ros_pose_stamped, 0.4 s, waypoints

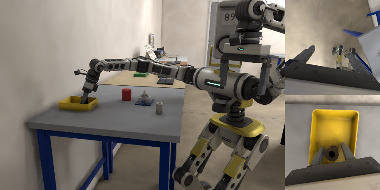R 644 -414 31, 35 -18 -92, -46 -89 0, 53. L 401 323 229, 0 0 -100, 0 -100 0, 110. Base. Camera 970 675 365, -52 -81 -26, -84 54 0
right_pose: {position: {x: 0.6439, y: -0.4142, z: 0.0315}, orientation: {x: 0.952, y: -0.233, z: 0.195, w: 0.046}}
right_gripper: {position: 0.0533}
left_pose: {position: {x: 0.4010, y: 0.3227, z: 0.2290}, orientation: {x: 1.000, y: 0.000, z: 0.000, w: 0.000}}
left_gripper: {position: 0.1100}
base: {forward: 0.0000, left: 0.0000, turn_left: 0.000}

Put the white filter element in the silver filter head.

right_pose: {position: {x: 0.6379, y: -0.4070, z: 0.0870}, orientation: {x: 0.953, y: -0.233, z: 0.189, w: 0.044}}
right_gripper: {position: 0.0703}
base: {forward: 0.0000, left: 0.0001, turn_left: 0.000}
